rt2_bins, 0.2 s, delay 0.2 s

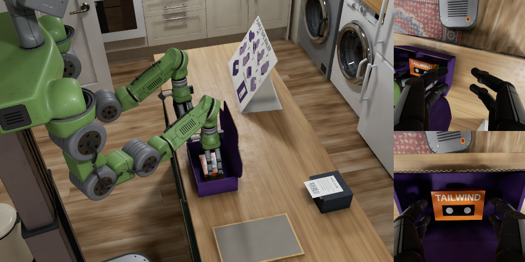R 517 30 942, 1 0 -100, 14 99 0, 121, tips 18 -69 147, 18 69 147, -18 68 147, -18 -69 147. L 478 203 1024, 0 -21 -98, -1 98 -21, 43, tips 18 29 147, 18 -29 147, -18 -29 147, -18 29 147. Base. Camera 125 -1077 2112, 22 72 -66, 94 -34 -5

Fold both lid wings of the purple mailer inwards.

0 107 116 142 128 128 128 38 128 133 128 128 123 128 128 123 128 128 133 128 128 128 128 128 128 128 168 128 128 128 128 128 128 128 128 128 128 128 128 128 128 128
